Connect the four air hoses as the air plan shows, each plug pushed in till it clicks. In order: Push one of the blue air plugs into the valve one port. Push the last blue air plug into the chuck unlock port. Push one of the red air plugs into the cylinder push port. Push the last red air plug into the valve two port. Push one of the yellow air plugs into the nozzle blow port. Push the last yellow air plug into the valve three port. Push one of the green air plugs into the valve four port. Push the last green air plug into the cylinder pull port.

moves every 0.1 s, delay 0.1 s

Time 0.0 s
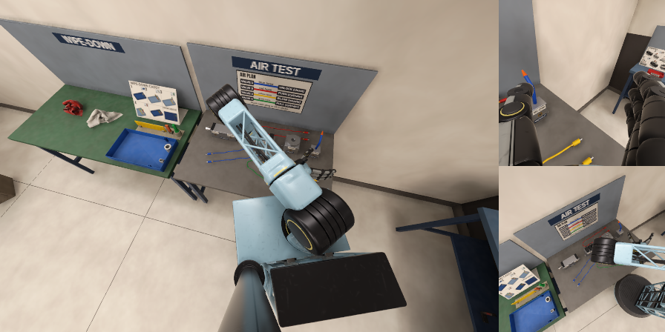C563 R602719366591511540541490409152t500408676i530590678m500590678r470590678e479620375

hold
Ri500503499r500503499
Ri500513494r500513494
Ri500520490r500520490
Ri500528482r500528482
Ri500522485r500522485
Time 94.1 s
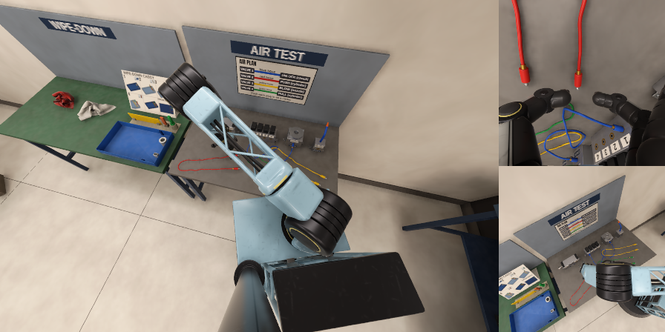C563 R473756407519598510484494598031t500472658i530625657m500526660r470625657e458584349

R504516498500502500500
R504521498500502500500
R503521499500502500500
R502519499
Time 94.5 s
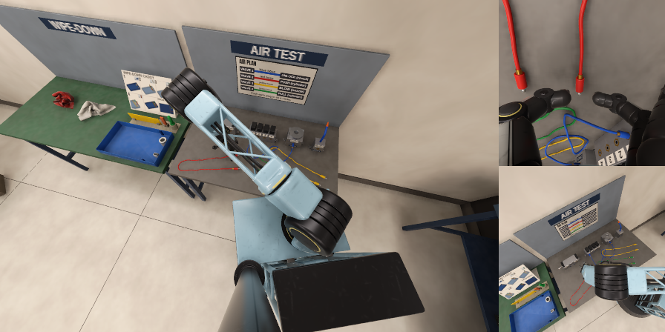C563 R474762406520598509486494599031t500472658i530625657m500526660r470625657e458589351

R501517500
R501514500
R501512499
R500509499
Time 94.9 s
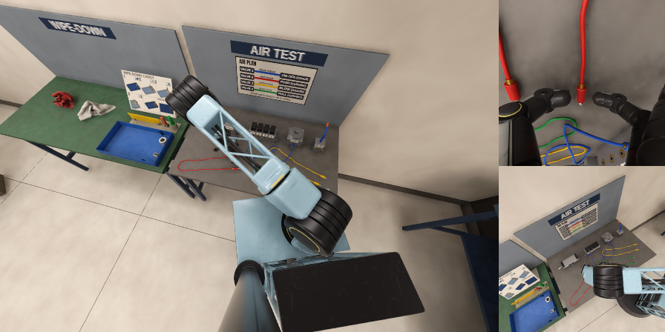C563 R474769406520598509487494599031t500472658i530625657m500526660r470625657e457595353

R500507500
hold
hold
hold
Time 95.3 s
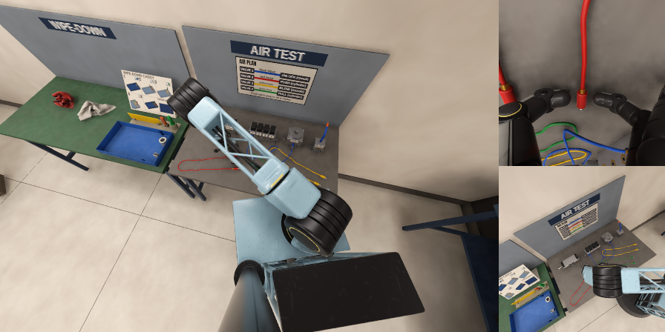C563 R474771406520598509487494599031t500472658i530625657m500526660r470625657e457598353

hold
R500500500
R500501500
hold
R500502500
R500500500
Rt500500501
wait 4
R500500500t500503500m500497500
Rt500505500m500495500
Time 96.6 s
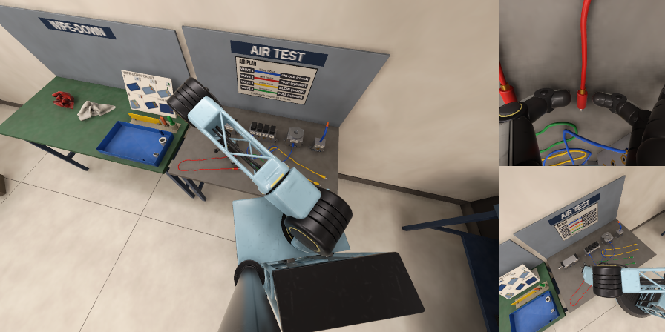C563 R474771406520598509487494599030t500472658i530625657m500526660r470625657e457598353

R500499500
R500499500500499500500t500504500m500495500
Rt500503500m500495500
Rm500495500
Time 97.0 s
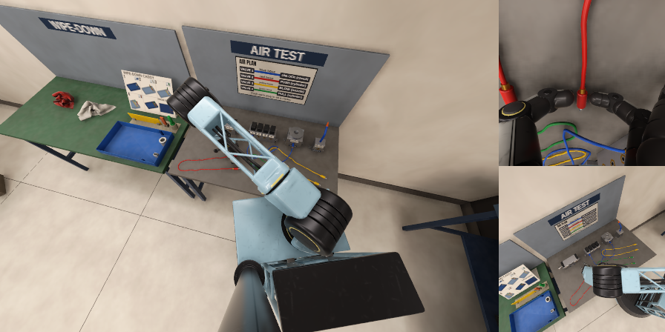C563 R474771406520598509486494599020t500477658i530625657m500520660r470625657e457597353

Rt500503500m500495500
Rt500504500m500495500
R501500500500499500500t500504500m500495500
R501499500t500504500m500495500
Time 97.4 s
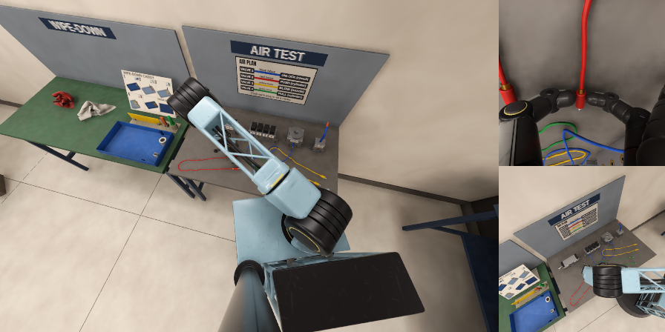C563 R474771406520598509486494599012t500480658i530625657m500515660r470625657e457597353

R500495500t500502498i500499500m500496498r500499501
R500488500t500507495i500496503m500487492r500495505
R500478500t500513491i500493506m500479485r500493506
R500469500t500514491i500492506m500478485r500493506
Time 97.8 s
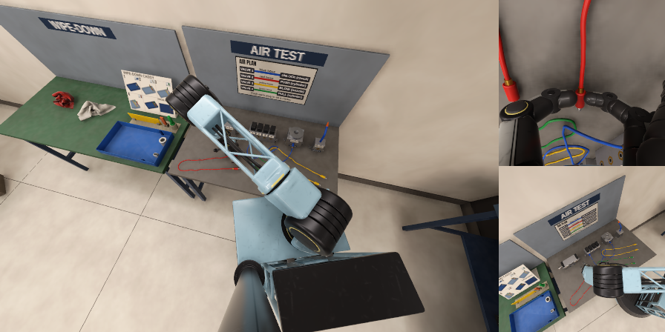C563 R474768406520598509485494599008t500481658i530622659m500513660r470623659e458595353

R500459502500498503500t500515491i500492506m500476484r500492506
R499454504501496507500i500492506r500492506
R500461507501495510500t500515491i500492505r500492506
R500472508501494512500i500492505r500492505
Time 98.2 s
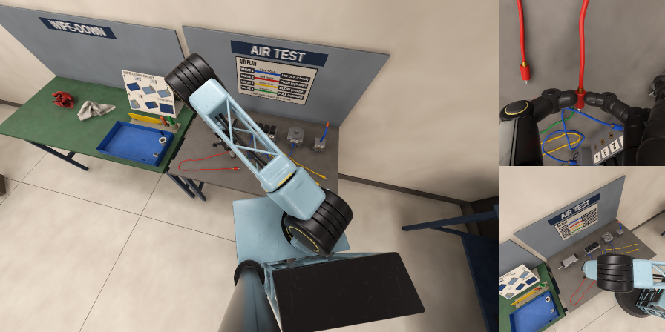C563 R474752407513598511482491598008t500482658i530613666m500513660r470613666e464580353

R499480508501493512500i500492505r500492505
R499485508501493512500i500492505r500493504
R500489506502494511500i500492505r500492504
R499492507502494511500i500492504
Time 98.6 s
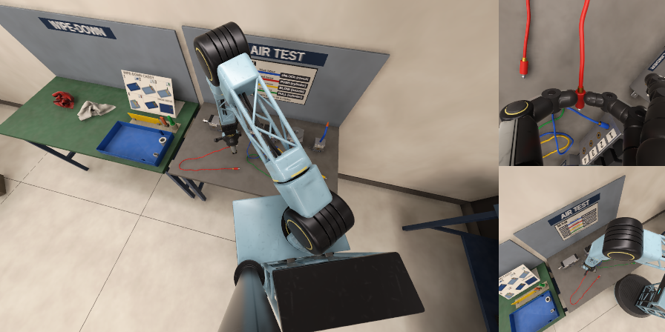C563 R472744411495599514474485595008t500482658i530602673m500513660r470603672e489566366

R498493506502494511500r500494503
R499494507502494512500r500494503
R499494507503494512500i500497501
R499494507503494512500
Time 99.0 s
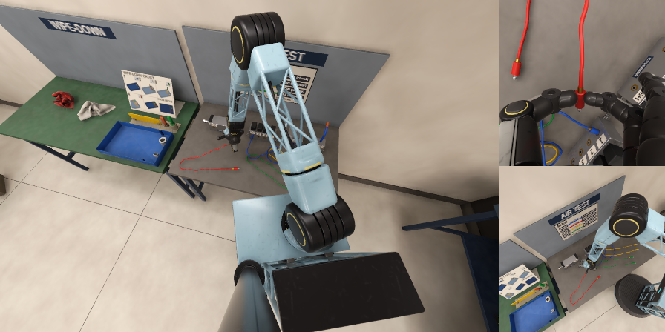C563 R471741413481597517469478592008t500482658i530596676m500513660r470597676e506564373

R498493507503493512500
R499493507504493513500
R499494508505493513500e573519519
R499494508505493514500e573524516
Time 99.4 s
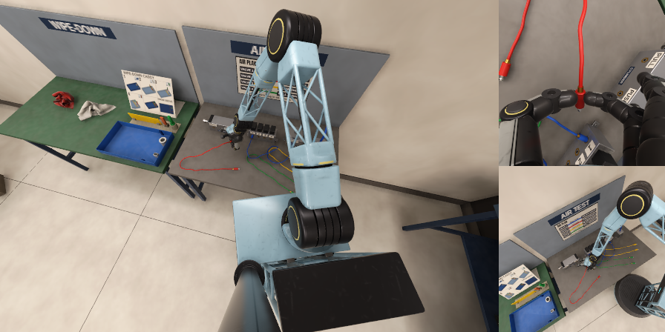C563 R470738416465592519464468588008t500482658i530594676m500513660r470595676e531567381

R497493509506493515500e574529513
R497494510507492515500e578537511
R496494512509490515500e577542508
R495497516511489514500e570547506
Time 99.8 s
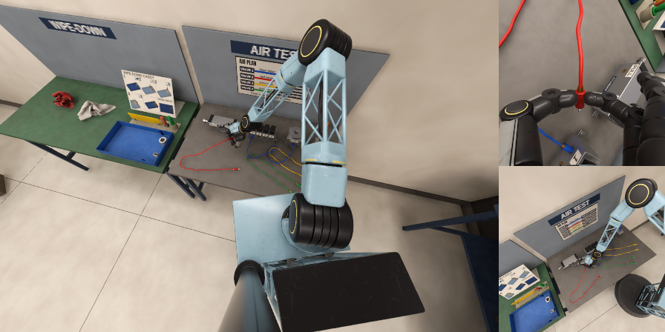C563 R468734420447582523462454580008t500482658i530594676m500513660r470595676e557576386

R494500517513489511500e555546504
R494505519514489506500
R493509520515489502500
R492513520515489498500
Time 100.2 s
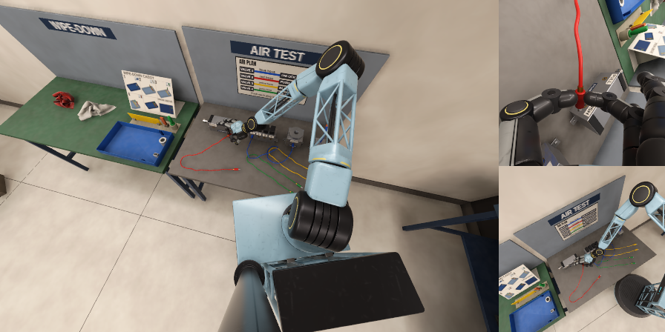C563 R465734427435571527457436563008t500482658i530594676m500512660r470595676e576591388

R492517520516490495500
R492519520516491493500
R492522519515491492500
R492526520514491492500
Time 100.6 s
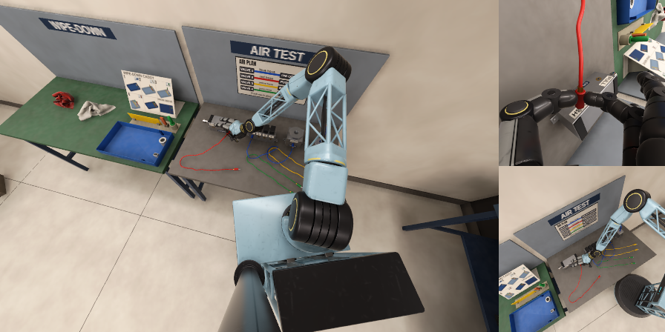C563 R462743437436569534442428539008t500482658i530594676m500512660r470595676e565597392

R494531518513492493500
R496534515511493496500
R498532511509495499500
R500528507506496501500
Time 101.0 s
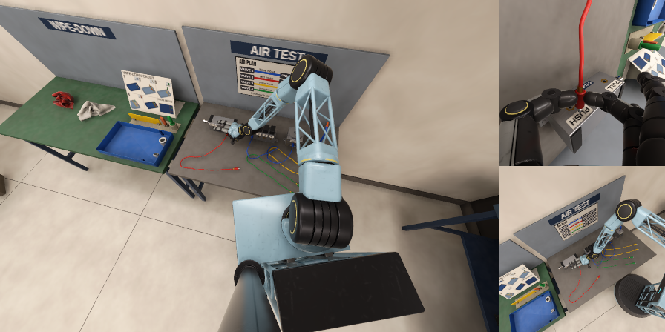C563 R460754443437568537435427522008t500482658i530594676m500512660r470595676e557604394

R500520504504498501500
hold
R499502500
hold
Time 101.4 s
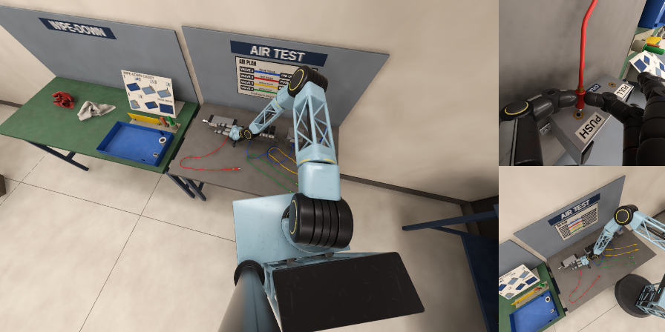C563 R460760444435565539435426517008t500482658i530594676m500512660r470595676e557615395

hold
hold
R500500500499499500500
R501500501
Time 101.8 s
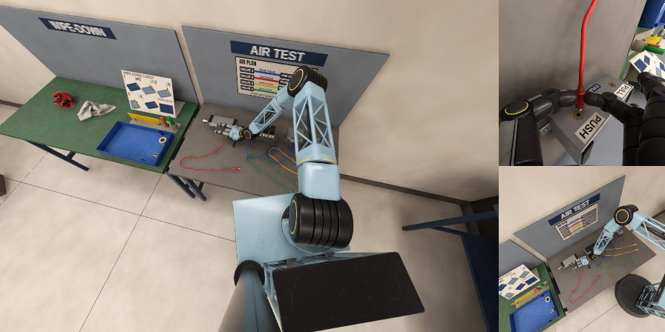C563 R460761444435566538435426517008t500482658i530594676m500512660r470595676e557615395

R502500502499499501500
R501500501499498501500
R501500501498498501500
R501499502
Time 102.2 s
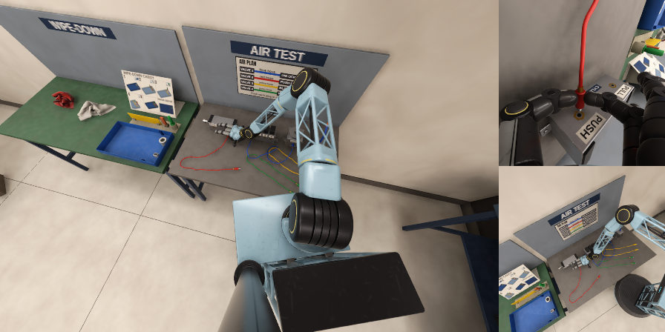C563 R460761445434566536435425517008t500482658i530594676m500512660r470595676e560616395

R501500501498498500500
R500500501
R501501502499498501500
R501500501499498501500
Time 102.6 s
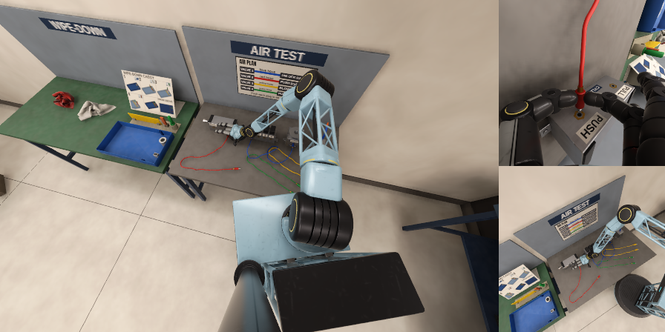C563 R460761445433566533435426517008t500482658i530594676m500512660r470595676e565619394

R501500501498498501500
R501499502
R501501503499499501500
R501500504499499500500
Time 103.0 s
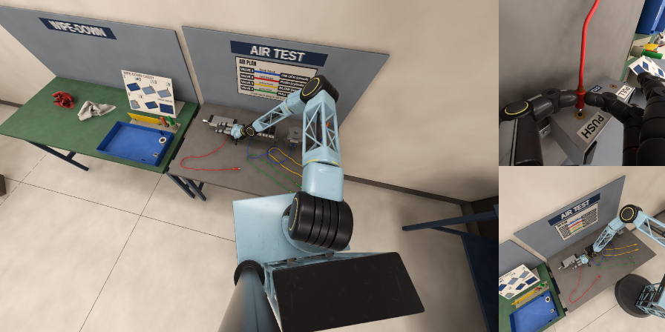C563 R461761446431566531436425517008t500482658i530594676m500512660r470595676e571624393

R502501505499499500500
R502499506
R503500506
R502499505
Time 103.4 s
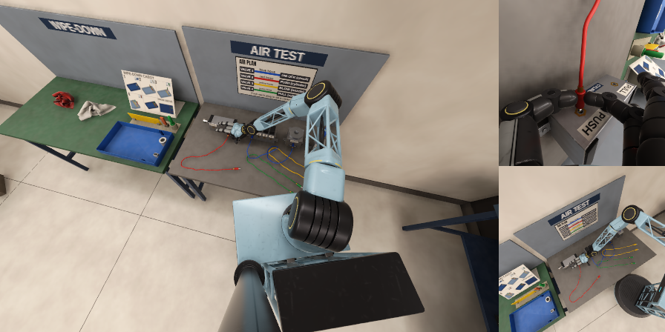C563 R461761448431566529435425517008t500482658i530594676m500512660r470595676e577629392

R502500506
R502500508
R502501507
R503500508
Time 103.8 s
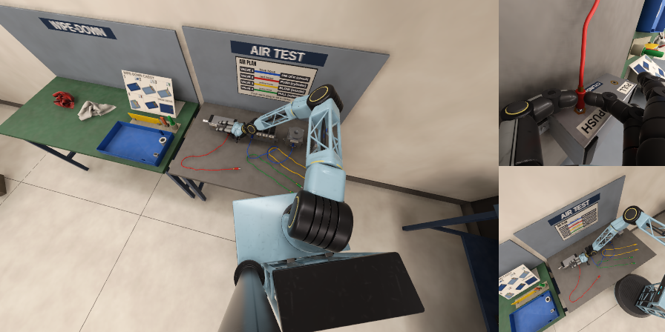C563 R461761450431566529435425516007t500482658i530594676m500513660r470595676e580633391

R503500509
R503501511
R503501508
R503500505
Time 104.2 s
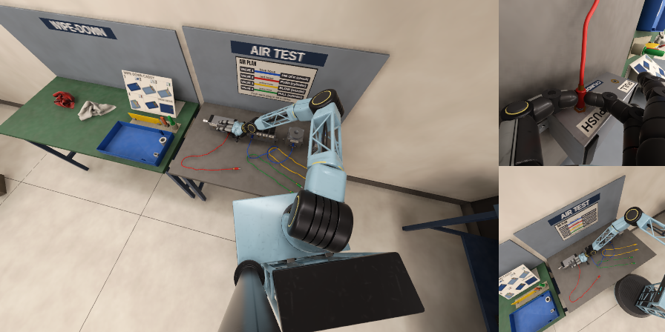C563 R462761452431566529435425517007t500482657i530594676m500513660r470595676e583637390

R502499504
hold
hold
hold
R503500505
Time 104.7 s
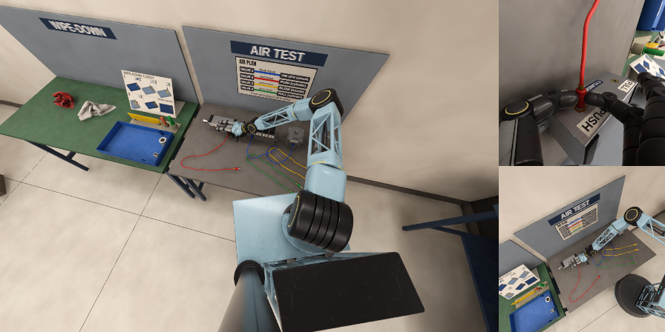C563 R462761451431566529435425516007t500482657i530594676m500513660r470595676e583636390

R503500506501502500500
R503500507502503500500
hold
R503499506499500500500
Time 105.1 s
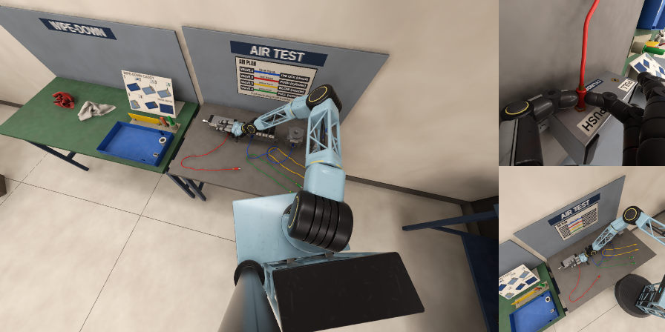C563 R461761451431566531436425517007t500483657i530594676m500513660r470595676e578631392

R504496509497498500500
R506494510496496501500
R504499505496496502500
R503501502496495502500
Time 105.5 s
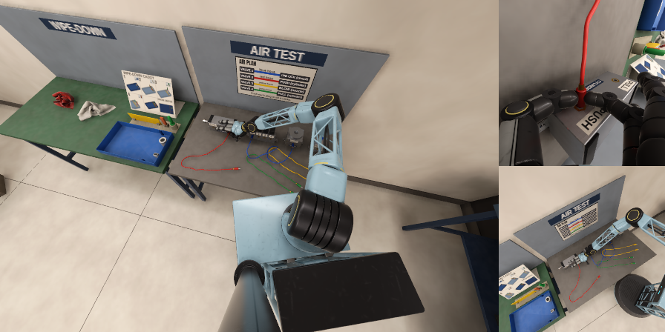C563 R462760452431567527435426517007t500482657i530594676m500513660r470595676e589645387

R503501502499496501500
R502501504502499500500
R502501505504502500500
R502501505503504500500
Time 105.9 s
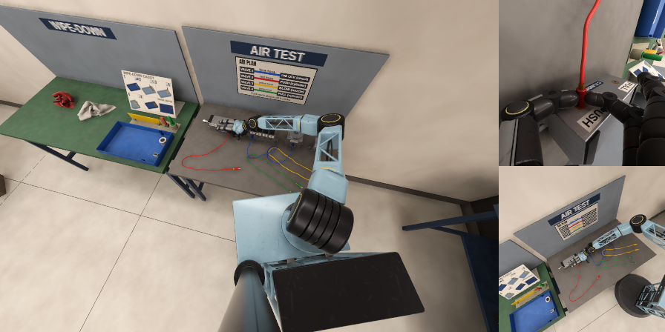C563 R463760452429567522435426516007t500483657i530594676m500513660r470595676e596660380

R502501505502504500500
hold
hold
hold
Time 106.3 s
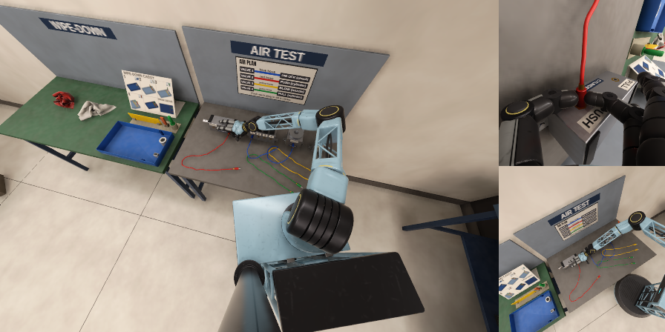C563 R463760453430566527436425516007t500483657i530594676m500513660r470595676e593652384

R501500501
hold
hold
R501500500
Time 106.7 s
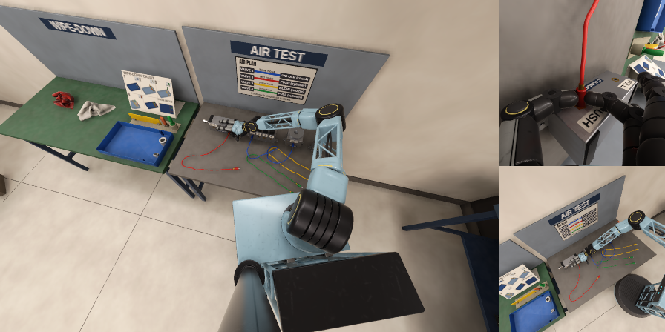C563 R462760452430566527436425516007t500483657i530594676m500513660r470595676e593650384

hold
R501501499
hold
hold
hold
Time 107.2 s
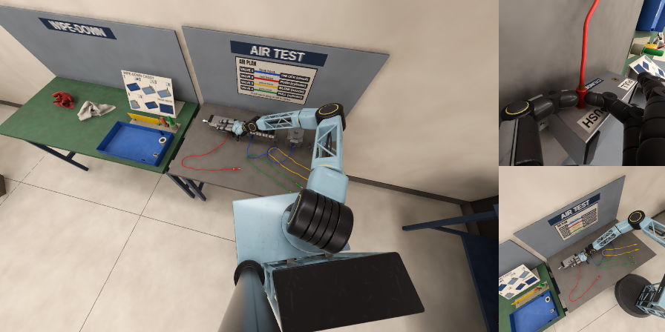C563 R462760452430566527436425516007t500483657i530594676m500513660r470595676e592650384

hold
R501500498
hold
hold
R500499500
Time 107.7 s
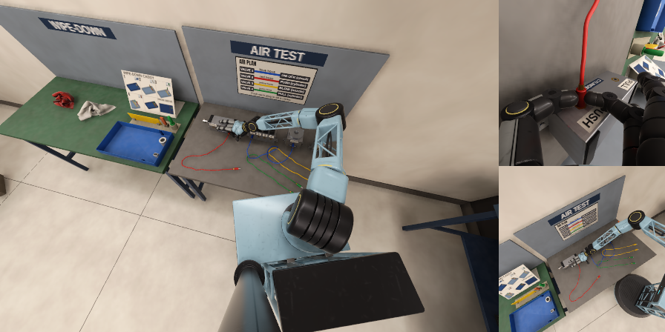C563 R462760452430566527436425516007t500483657i530594676m500513660r470595676e592650384

hold
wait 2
R500500499t500513492m500479486
R500501498t500505497m500490495
Rt500499500m500499500
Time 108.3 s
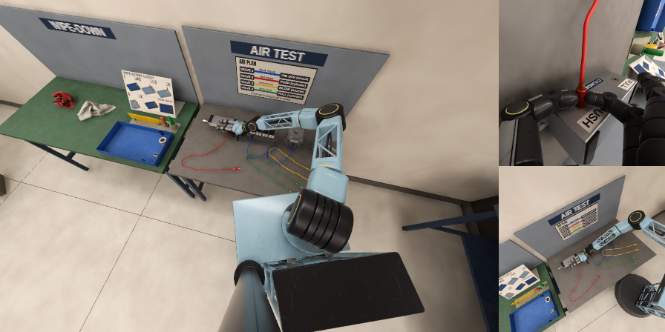C563 R462760452430566527436425516007t500483658i530594676m500513660r470595676e592650384

R500501498499501500500m500501500
Rt500499500
R500500498t500498500m500501500
R504494494t500497500m500502500
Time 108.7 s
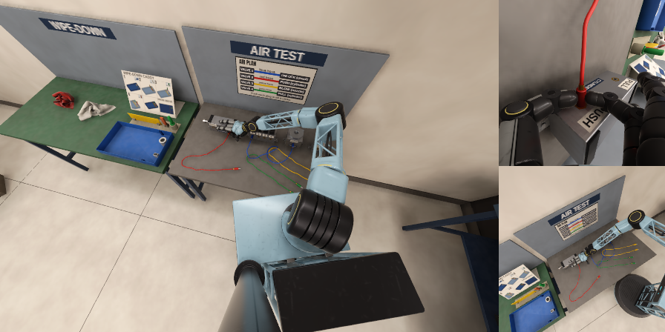C563 R462760452430566527436425518010t500482657i530594676m500515661r470595676e592648385

R508488489t500493500i500507497m500507499r500507497
R509484486499501500500t500491500i500516491m500510499r500517491
R508486483497502501500i500517491m500510499r500519489
R507486483496503501500i500516490m500506500r500515490
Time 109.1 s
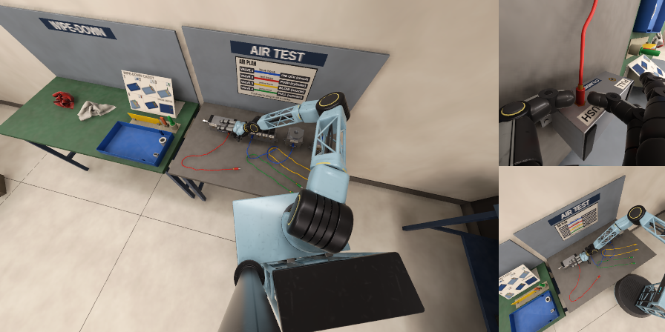C563 R465757448430566527436425518020t500476657i530601673m500520660r470601674e589634388

R508488478494504502500i500514490r500512491
R508487472491507503500i500512491r500511491
R509491465487510504500t500500501i500509493
R507492465486512504500i500505496r500505495
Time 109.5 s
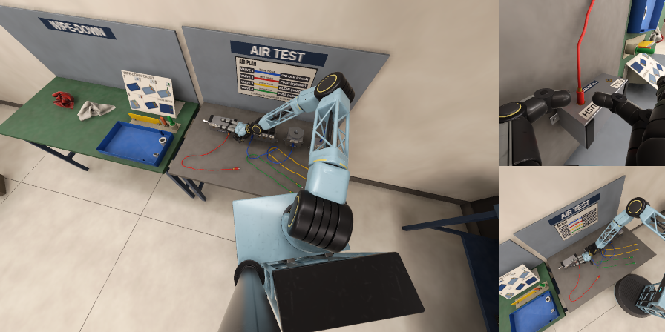C563 R468752439430566527440425529031t500472657i530620661m500526660r470619662e583617390

R505496467485512503500
R503497468485512502500
R503499469485512499500
R503498470486512497500r500501500
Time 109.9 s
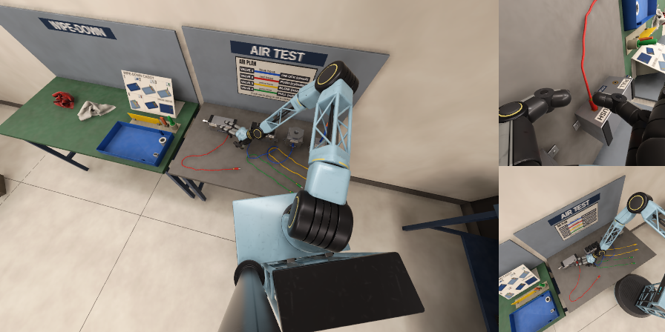C563 R471750426431568525451431553030t500472658i530625657m500526660r470624657e581607390

R502499472487511494500
R502499474488511491500
R502498477489511489500
R501498480490511487500
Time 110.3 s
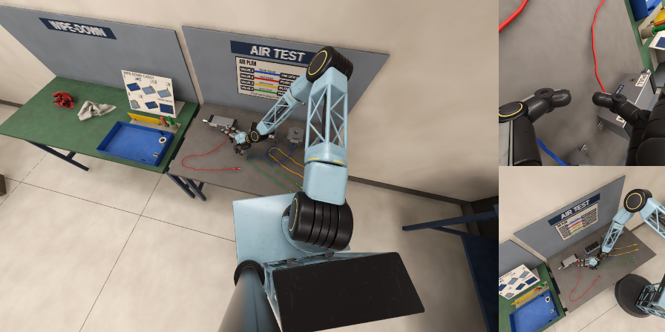C563 R472750414440577522457446572030t500472658i530625657m500526660r470625656e566594391

R501499482491510486500
R500499484492509485500
R500499485493509485500
R500499485494509486500
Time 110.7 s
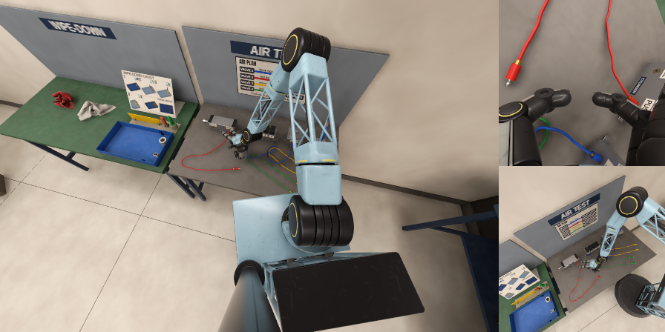C563 R474750406457588519461463584030t500472658i530625657m500526660r470625657e540579388

R500499485495509486500
R500500486495508486500
R499500486496508486500
R500500486496509486500
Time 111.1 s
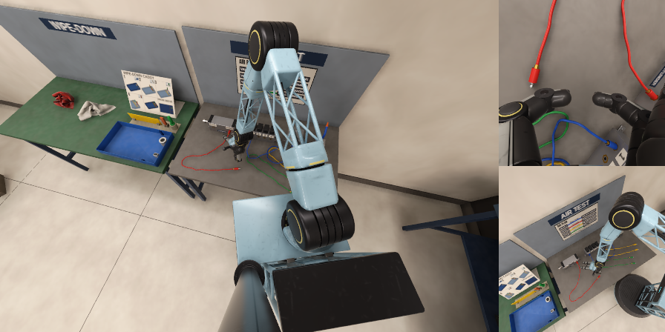C563 R475750400476596516467477591030t500472658i530625657m500526660r470625657e514571379

R500501485497509487500
R500502485497509487500
R500504485497508487500
R499505484498509487500
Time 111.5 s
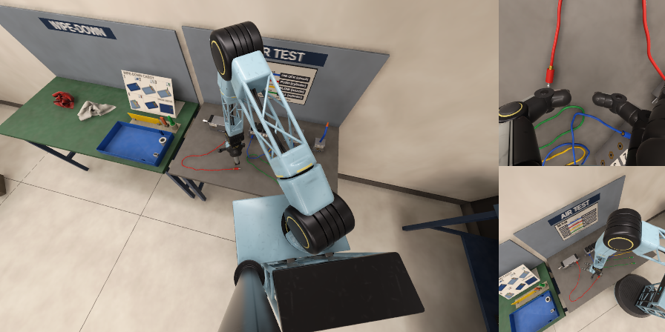C563 R476751393496599512477488597030t500472658i530625657m500526660r470625657e484569364

R500507484498509487500
R500510483499509488500
R501512484499508490500e455520468
R501513485500507492500e465520475
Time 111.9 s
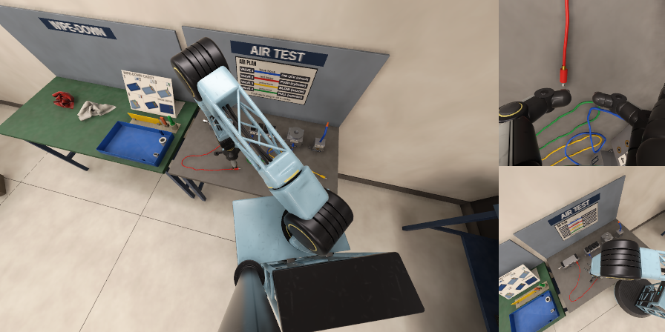C563 R477753388511599509487493599030t500472658i530625657m500526660r470625657e468573353

R501510489500505494500
R500506494
hold
hold
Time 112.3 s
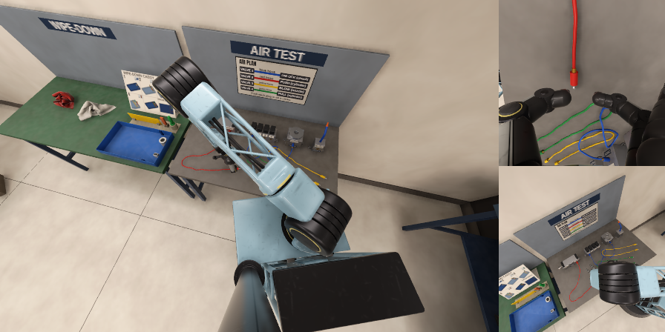C563 R477758383520598507494494600030t500472658i530625657m500526660r470625657e458578346

hold
hold
R500507496500500499500
R500515493
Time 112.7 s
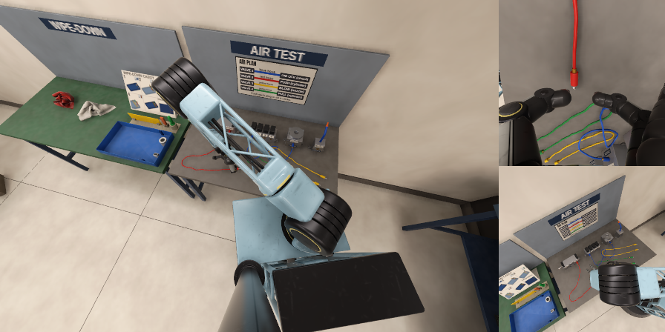C563 R477758383520598507494494600030t500472658i530625657m500526660r470625657e458579346

R499520492
R499519494
R500517496
R501516497
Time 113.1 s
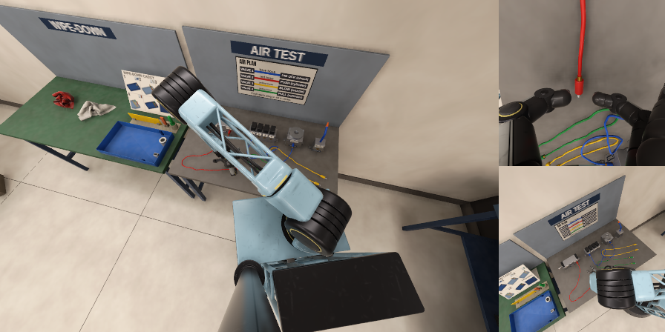C563 R477764380521598507494494600030t500472658i530625657m500526660r470625657e455585346

R500514499
R500512500
R500508500
R500506500
